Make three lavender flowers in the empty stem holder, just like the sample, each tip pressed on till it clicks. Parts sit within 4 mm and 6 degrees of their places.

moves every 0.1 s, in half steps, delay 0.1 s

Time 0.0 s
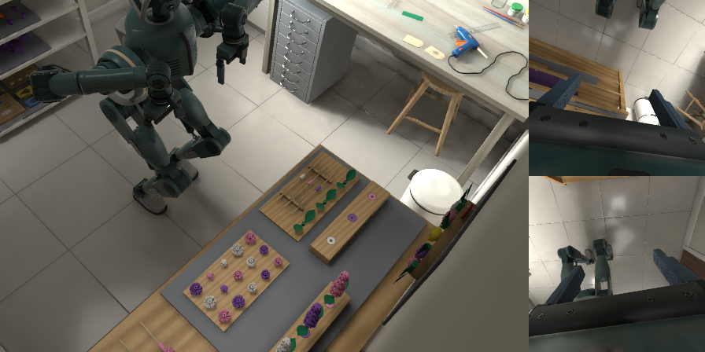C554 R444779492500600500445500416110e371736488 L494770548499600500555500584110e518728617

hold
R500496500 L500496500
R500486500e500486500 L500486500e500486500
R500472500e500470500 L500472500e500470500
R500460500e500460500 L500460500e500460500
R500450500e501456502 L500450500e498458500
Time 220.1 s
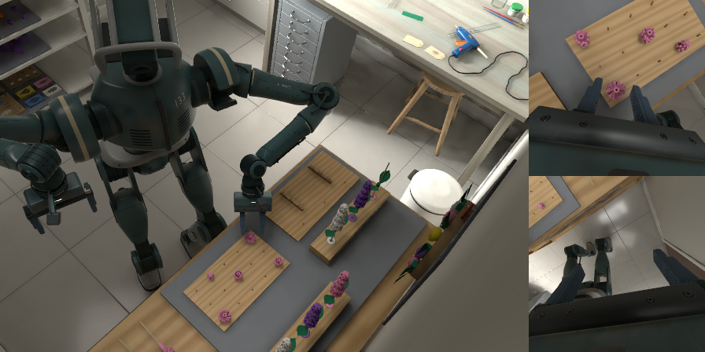C554 R404745391500600500414500448110e336704420 L514821429503586448400500494045e563754508

L498520500500500502500
L496536499
L498546500498502501500e497518495
L498542500
L500532500
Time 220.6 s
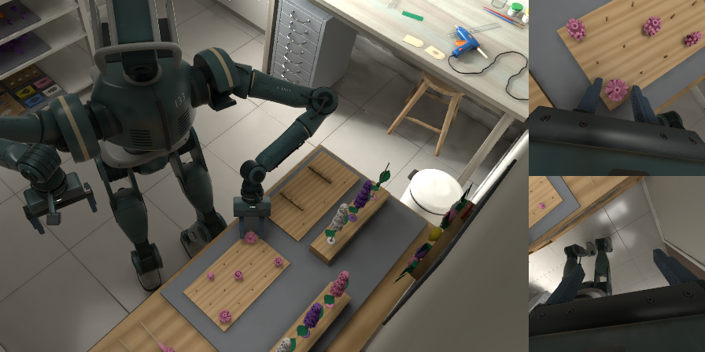C554 R404745391500600500414500448110e336704420 L513830429502585447400499495045e562758507

L500518502
hold
L500500500
L500500500500500500486
hold
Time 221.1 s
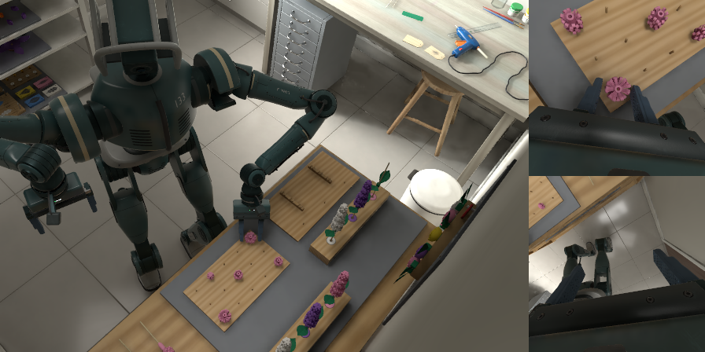C554 R404745391500600500414500448110e336704420 L513833429502585447400499495042e562759507

hold
L500500500500500500495
hold
hold
L500500500500500500507
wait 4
L500488500
L502476500
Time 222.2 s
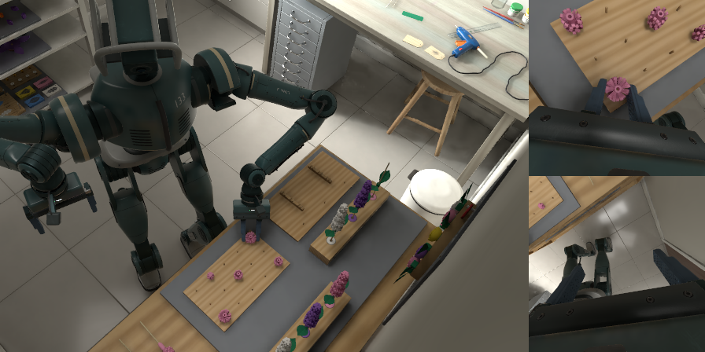C554 R404745391500600500414500448110e336704420 L513832429502585447400499495033e562759507

L506456501
L511440507
L532436521
L555440535
L574446544500500500500
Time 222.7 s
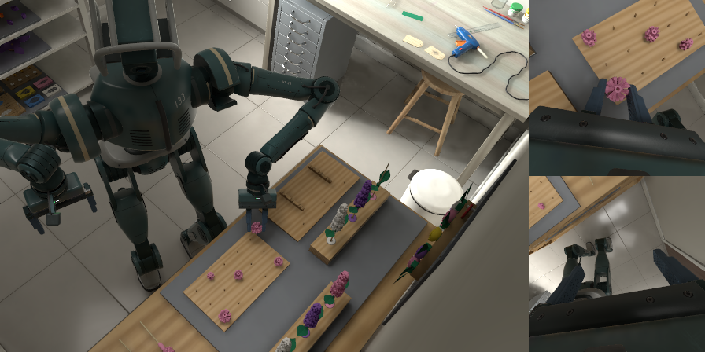C554 R404745391500600500414500448110e336704420 L520817433502585447400499495033e564751519

L580452549
L582454552
L584452550
L584452550502500499500
L582454550
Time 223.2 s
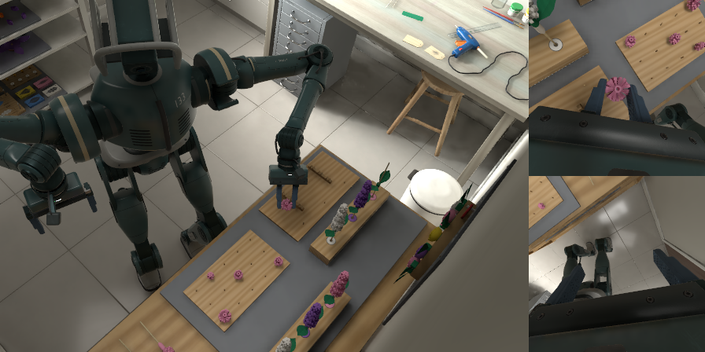C554 R404745391500600500414500448110e336704420 L543803446502585447400499495033e558747547

L582454550
L582454552500500500500
L582452552e470510544
L582452550e475512533
L583452548e484510523
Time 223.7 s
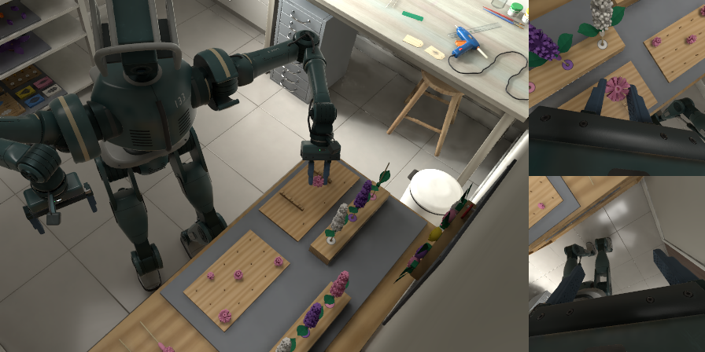C554 R404745391500600500414500448110e336704420 L566790460502584447400499495033e550749562

L580454549e488506515
L580454549e494504509
L583454548
L586456545
L585460540
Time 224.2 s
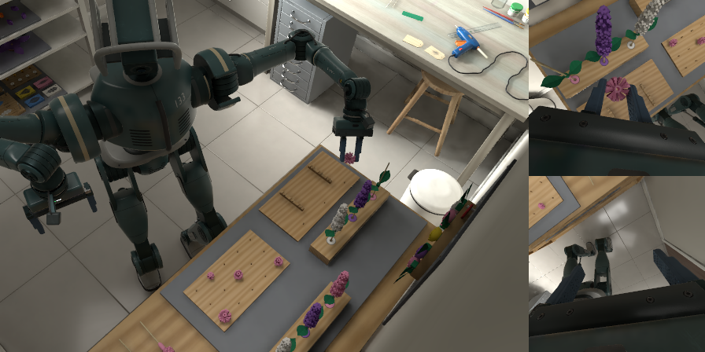C554 R404745391500600500414500448110e336704420 L589778473502584447400500495033e549749563

L577468528
L565478519
L547486510
L530492505498500500500
L514498502
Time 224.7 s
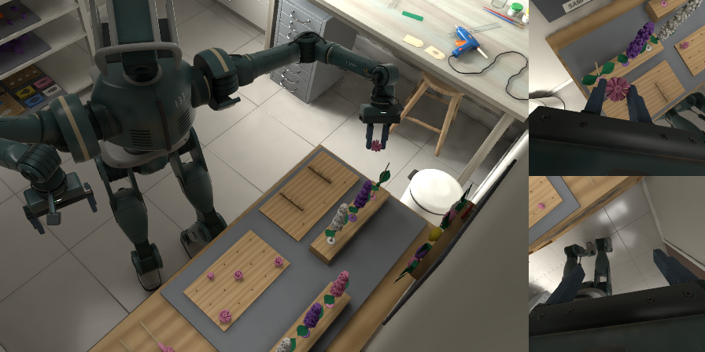C554 R404745391500600500414500448110e336704420 L605772478503584446400500495033e553746557

hold
L500500500
hold
L500500500
L508500492
L517500484
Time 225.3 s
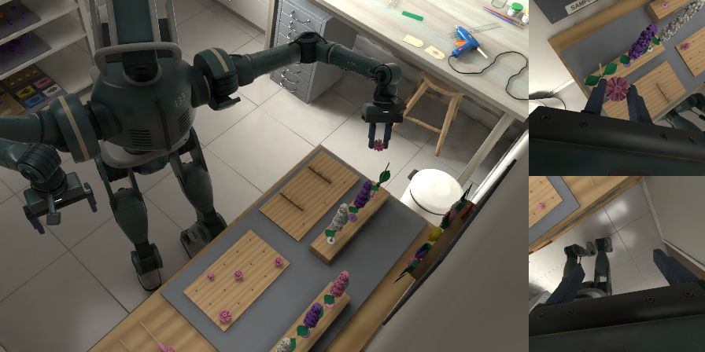C554 R404745391500600500414500448110e336704420 L606772477503584446400500495033e553746556

L530502471
L539502460
L536506464502498499500
L525512475
L513520489
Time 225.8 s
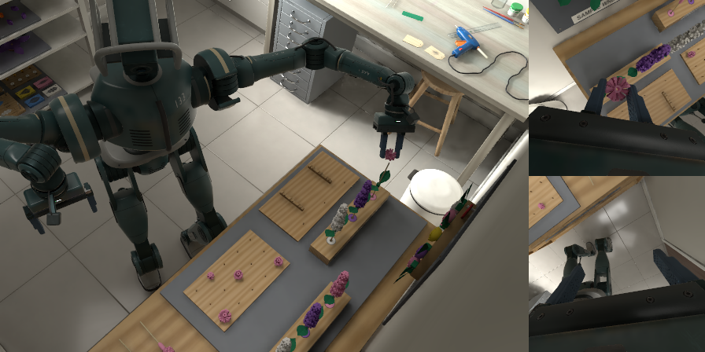C554 R404745391500600500414500448110e336704420 L614773469503585447400501494033e558743546

L505528497
L502542500
L500558502
L500574502
L500586502
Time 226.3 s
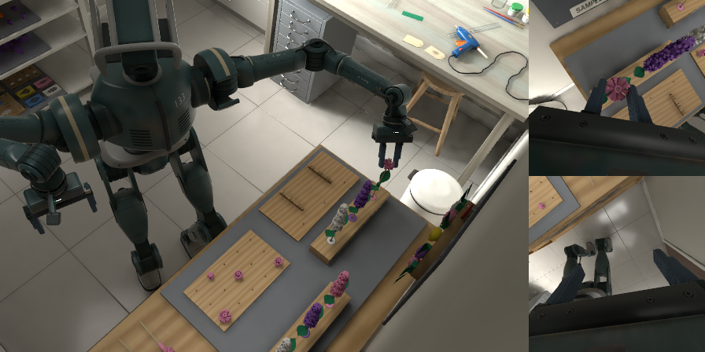C554 R404745391500600500414500448110e336704420 L615787469504585447400501494033e558745547

L500582500
L500572502
L500550502
L500530500
L500514500
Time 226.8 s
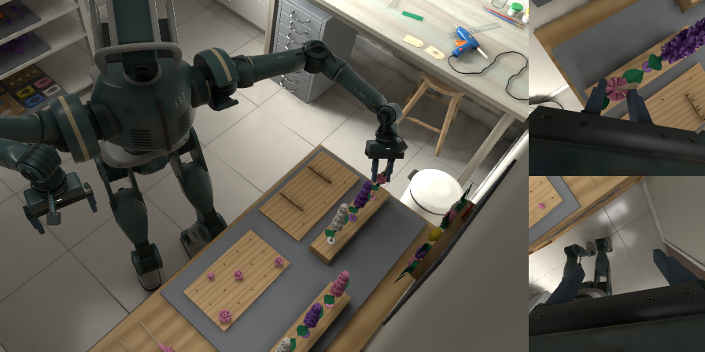C554 R404745391500600500414500448110e336704420 L615803469504585447400501494033e558747547

L500504500500500500513
hold
hold
hold
hold
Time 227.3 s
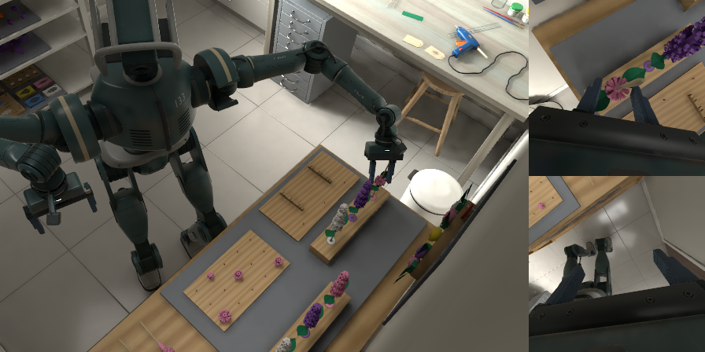C554 R404745391500600500414500448110e336704420 L615804469504585447400501494046e558747547

hold
L500490506
L499478512
L498462522
L493452529
L476458531
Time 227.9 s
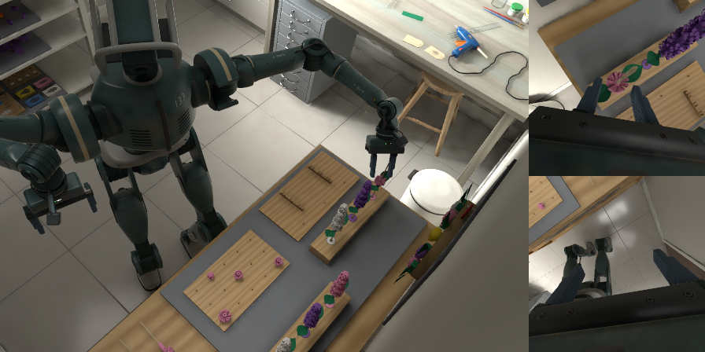C554 R404745391500600500414500448110e336704420 L614796474504585447400501494046e556747552

L456474526
Re500500500 L432490518e468512554
L414500507
L408508481
L412516457
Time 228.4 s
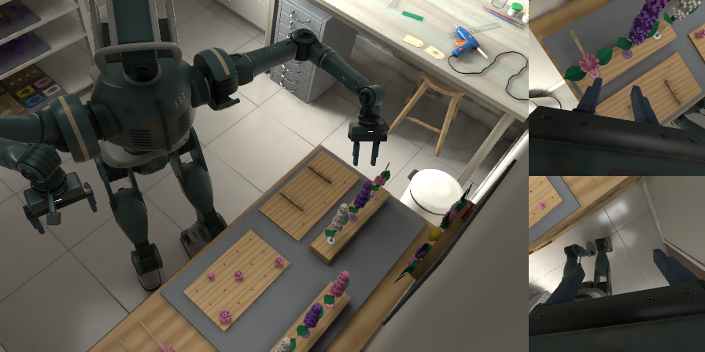C554 R404745391500600500414500448110e336704420 L595794476504585447400501494046e548749564

L422518435
L429520422
L433520417
L433520417
L433518417
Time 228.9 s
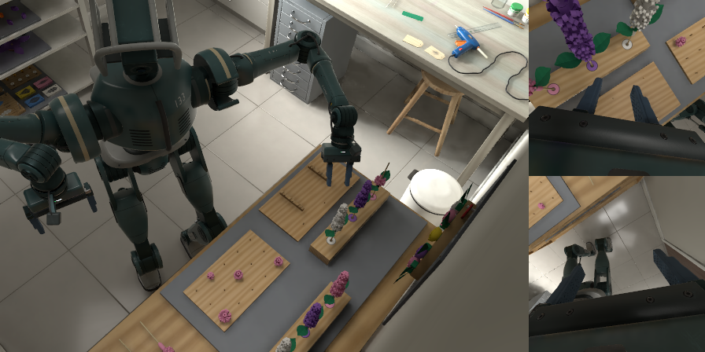C554 R404745391500600500414500448110e336704420 L576798458503585447400500494046e552747559

L431518416
L433520417
Re500500500 L433520417e530494421
L432518419498500500500e527494412
L433516417e522496406
